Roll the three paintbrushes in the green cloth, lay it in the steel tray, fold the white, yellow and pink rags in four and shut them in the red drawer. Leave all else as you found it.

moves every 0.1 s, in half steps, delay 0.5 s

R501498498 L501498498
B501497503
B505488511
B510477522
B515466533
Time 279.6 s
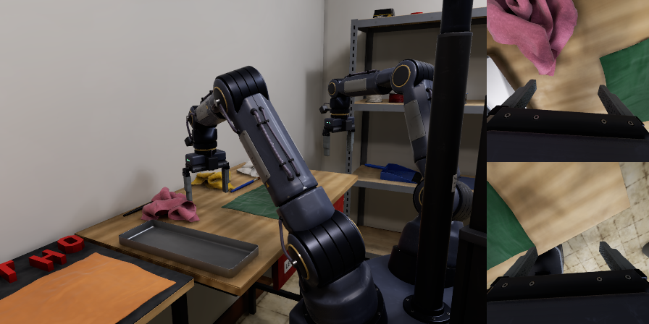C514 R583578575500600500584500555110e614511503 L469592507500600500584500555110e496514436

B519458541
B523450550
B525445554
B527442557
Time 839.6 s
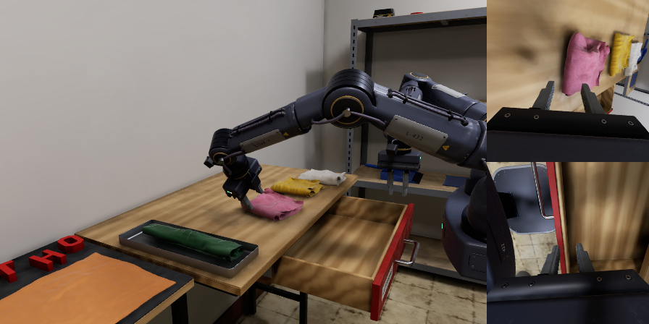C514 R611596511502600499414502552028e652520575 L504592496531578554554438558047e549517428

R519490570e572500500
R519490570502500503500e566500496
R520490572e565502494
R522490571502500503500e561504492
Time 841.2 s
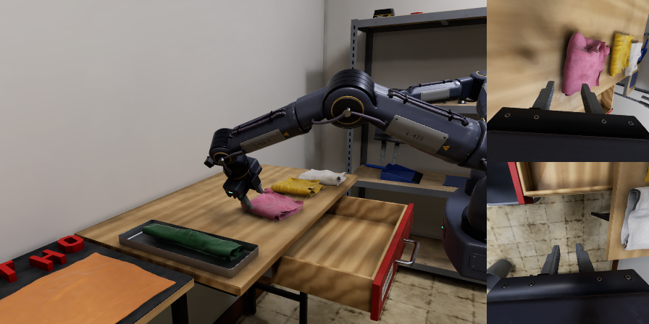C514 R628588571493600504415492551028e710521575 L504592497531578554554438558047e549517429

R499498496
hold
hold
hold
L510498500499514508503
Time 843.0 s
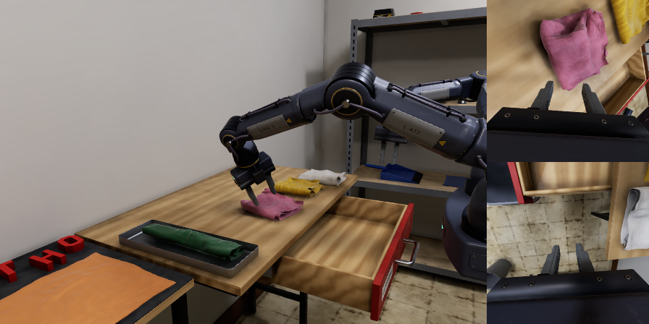C514 R627588571493600504415492551028e709521575 L512592500532589533587458526050e552514437

L519498506497532517500
L519498506496534515503
L518500507495532516500
L518498507496532518504
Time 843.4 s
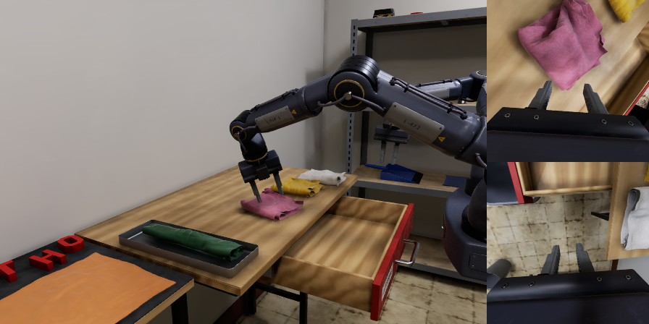C514 R627588571493600504415492551028e709521575 L516592502527594521596472501055e556510441

L518498507496532518500
L518498507496534518500
L518500507496534515500
L516500505496532515503
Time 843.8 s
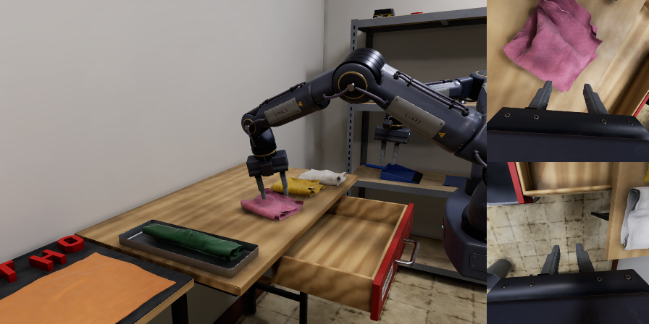C514 R628588571493600504415492551028e709521575 L520592504519597513596484477055e559506444

L518498507496532518500
L518500507496532515500
L520514507496524508500
L519528509497514500500
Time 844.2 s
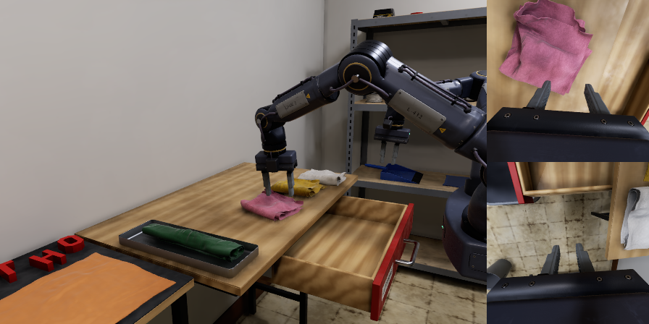C514 R628588571493600504415492551028e709521575 L523592506510599507590494457059e562502446

L518538507496508495500
L512542503496508495500
L508538501
L502530499499500498500
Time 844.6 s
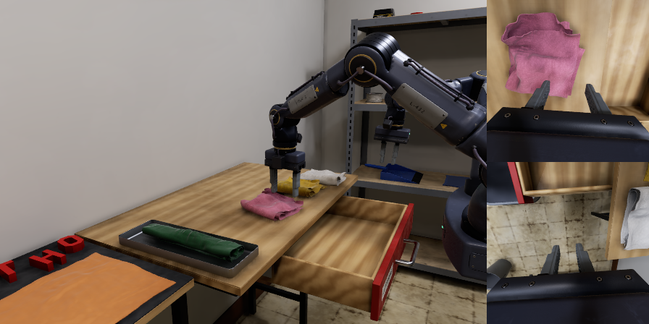C514 R628588571493600504415492551028e709521575 L527592508499600502577502436062e566499448

L500524497
L499520498500500500500
L500516497
L500512497
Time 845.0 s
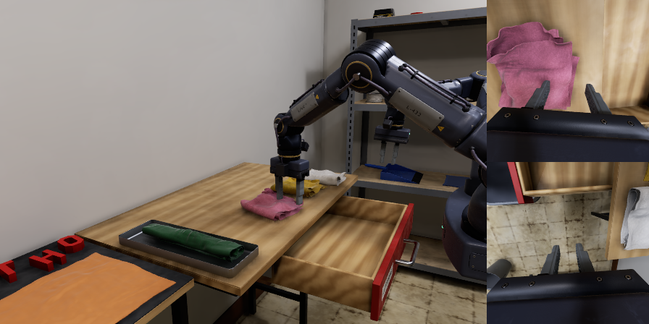C514 R627588571493600504415492551028e709521575 L530600510501600500571499430062e565503451

hold
hold
hold
hold
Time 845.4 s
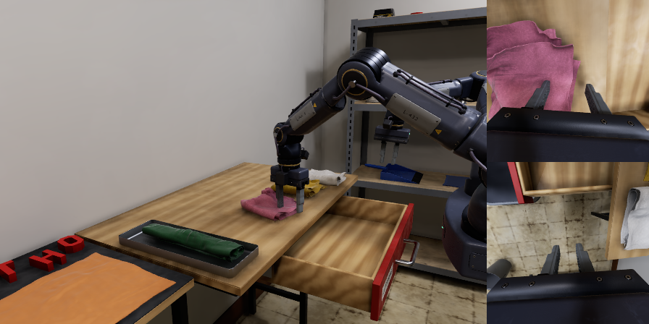C514 R628588571493600504415492551028e709521575 L530606510501600499571498429062e564506453

hold
L500500497
L499502496
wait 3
L502500489
L504502482500498500500
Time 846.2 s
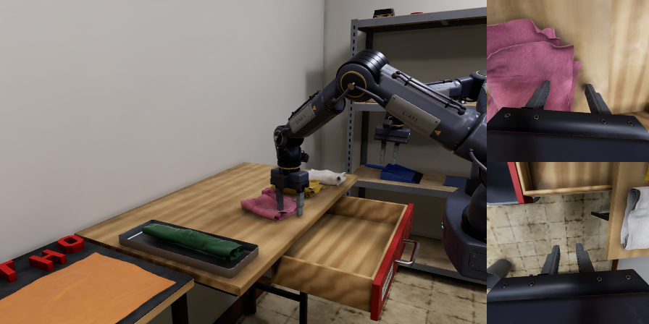C514 R628588571493600504415492551028e709521575 L530608510501600499571498429062e563507454

L505502476500496500500
L507502475499494498500
L507502472499494498500
L506502468499494498500
L507502465500494500500
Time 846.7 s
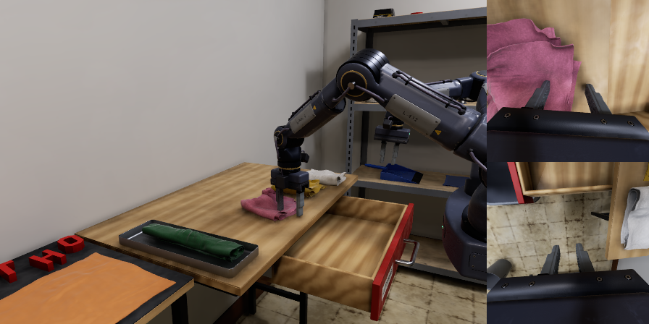C514 R628588571493600504415492551028e709521575 L530608509501600499571499429062e563507453

L507502465500494500500
L505502476
hold
hold
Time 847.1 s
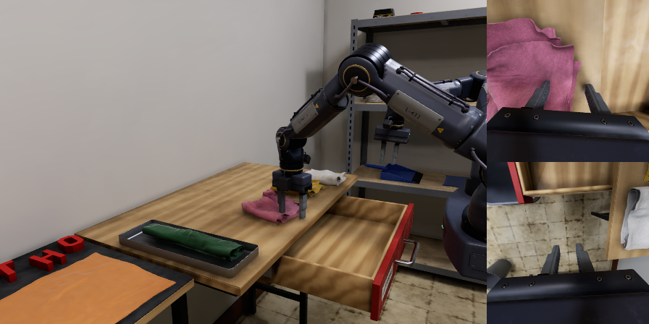C514 R628588571493600504415492551028e709521575 L532608504501600500573499432062e563504450

L505500479497496500500
L509500461497492500500
L510502456499490498500
L510502456499490498500
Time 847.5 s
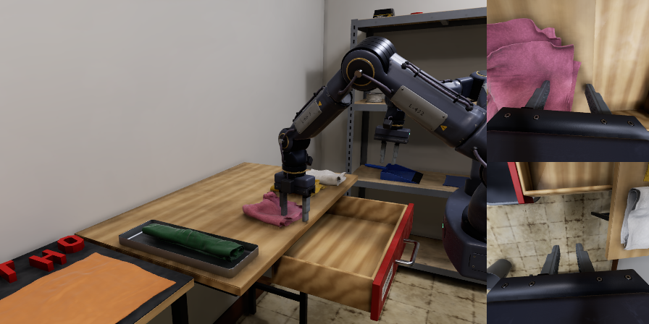C514 R628588571493600504415492551028e709521575 L532608499501600500575500434062e564501446

L511502457499490498500
L511502457499492498500
L511500457499490498500
L511502457499490498500
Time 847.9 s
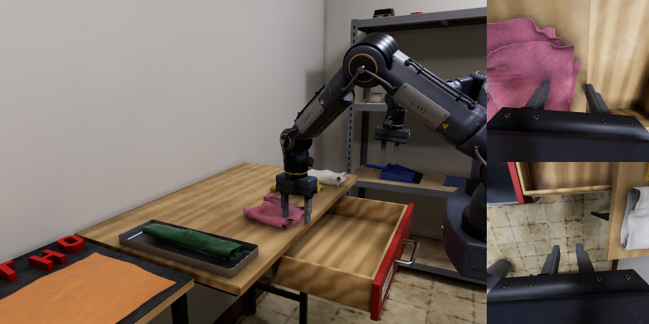C514 R628588571493600504415492551028e709521575 L533608495501600499578499437062e564499445

L510502456500490500500
L510502456500490500500
L511500457499490498500
L510502460500492500500
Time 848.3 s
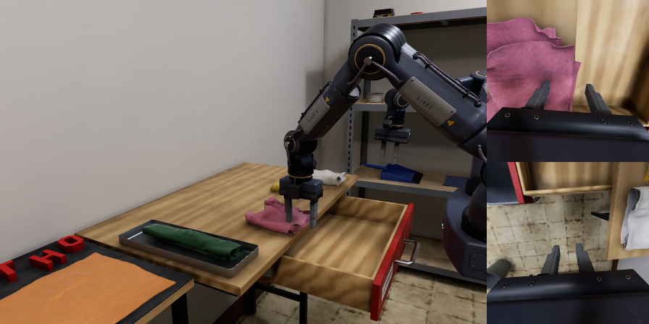C514 R628588571493600504415492551028e709521575 L536608485501600499582499443062e566495438

L506504474505496511500
L502508489511500522500
L500508497514500527500
L499508498516500528500
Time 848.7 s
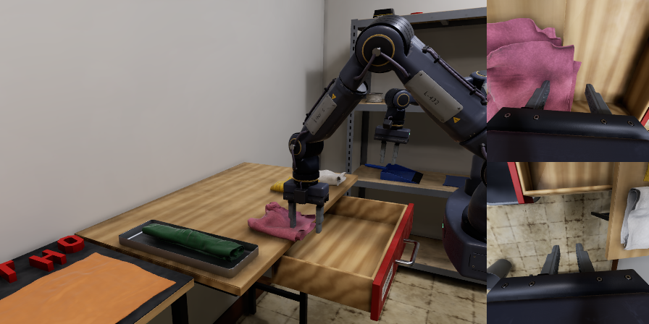C514 R628588571493600504415492551028e709521575 L537608478501600500586499449062e567492435

L500508500516502528500
L502508499516502528500
L500508500517502527500
L500508500517502527500
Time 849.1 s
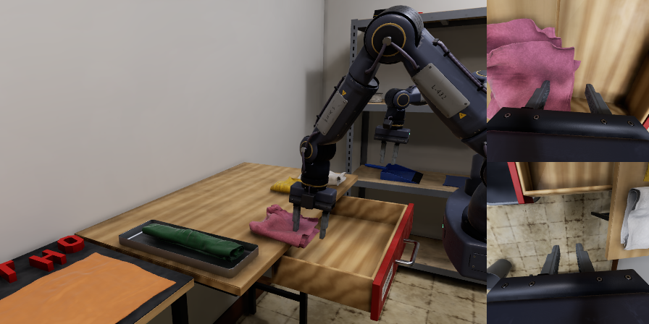C514 R628588571493600504415492551028e709521575 L538609474490599506587511451062e570488432

L497506502514500527500e565534619
L494504502516500528500
L493504500517500530500
L494504502517502530500
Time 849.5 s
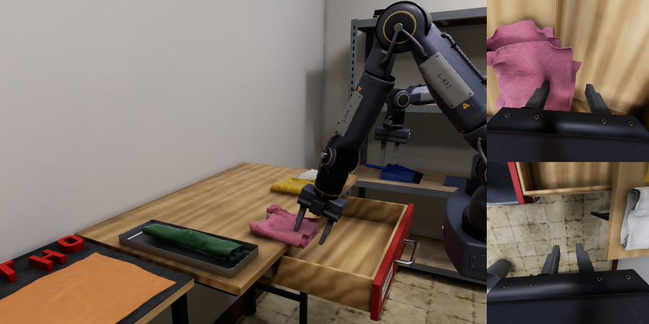C514 R628588571493600504415492551028e709521575 L538611474467592519580538454062e583484448

L496506501517502530500
L496506501516500528500
L496504501517500527500
L496504501517502527500
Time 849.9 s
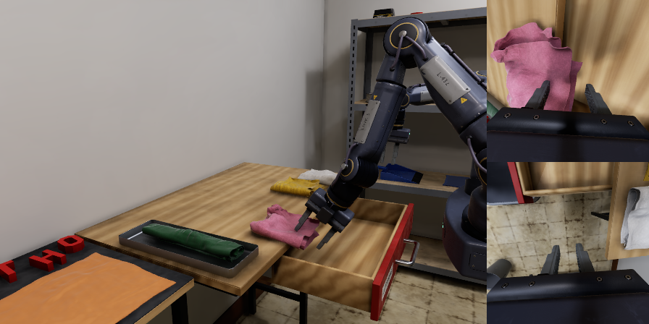C514 R628588571493600504415492551028e709521575 L537612474452583529572556459062e592490466

L497504500510502517500
hold
hold
L500498497
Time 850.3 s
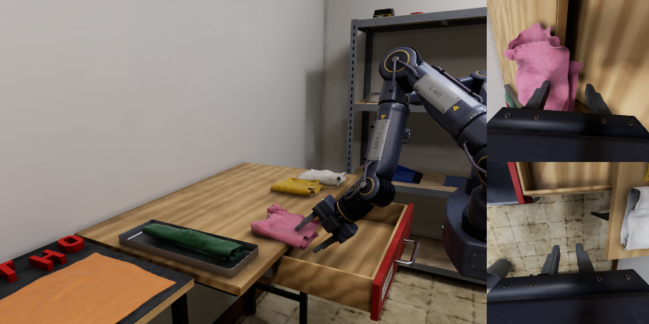C514 R628588571493600504415492551028e709521575 L536614475436567538557574466062e597505482

L500498497500500500496
L500498497
L499496498
L497492500
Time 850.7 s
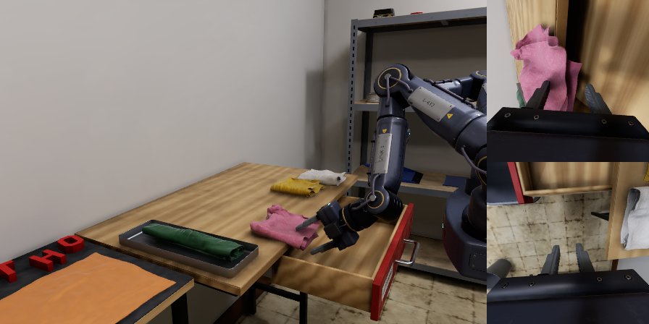C514 R628588571493600504415492551028e709521575 L536614475430557542549582470062e597515488

L497490500500500500496
L498488501
L497486502500500500496
L497486500
L497488500503500500496
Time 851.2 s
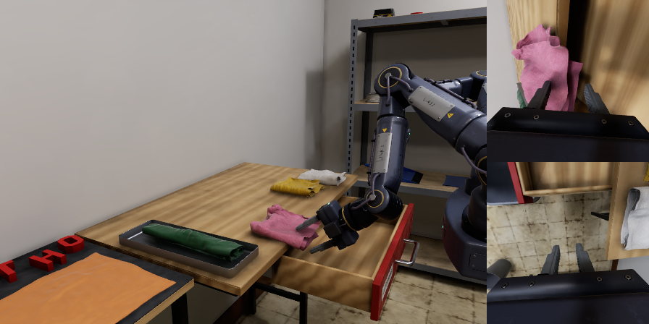C514 R628588571493600504415492551028e709521575 L535614475430557542549582470058e597515487

L497486500
L499486498500500500496
L500490497
L500496497500500500496
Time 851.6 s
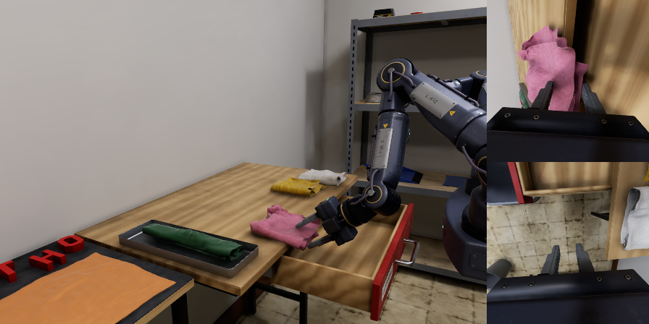C514 R628588571493600504415492551028e709521575 L535611476430558542549582470050e598512486

hold
L500500497500500500496
hold
L500500497500500500496
